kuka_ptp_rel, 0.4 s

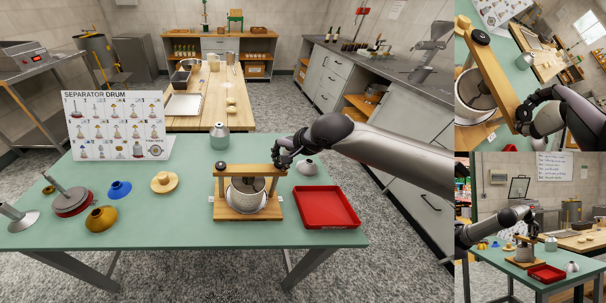R joints 136 57 58 113 -86 -57 36, 493 -128 191, 0 0 -100, 94 33 0, 30, tips 13 18 105, 20 60 105, 5 60 105, -8 34 55. Torso joints 722. Base. Camera 127 11 554, 75 4 -66, 5 -100 0

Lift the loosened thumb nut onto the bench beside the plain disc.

PTP_REL {A1 -1.17, A2 1.32, A3 1.35, A4 -1.29, A5 3.69, A6 1.00, A7 -8.19}
GRIP(13.1)
SET_thumb({thumb_x 1.1, thumb_y 8.0, thumb_z -2.9})
SET_index({index_x -0.9, index_y -4.9, index_z -0.8})
SET_middle({middle_x 0.0, middle_y -3.9, middle_z -1.0})
SET_ring({ring_x 0.0, ring_y 0.0, ring_z -3.5})
